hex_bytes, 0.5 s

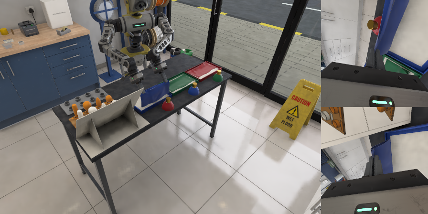R -115 816 1137, 40 79 -46, -52 61 59, 3. L 37 815 1269, 41 79 -46, -53 61 59, 3. Base. Camera 967, 0 64 77, 100 0 0

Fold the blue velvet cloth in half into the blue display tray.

8077FC8087FE7EB7E9F8681380180A800800800FEC800800800
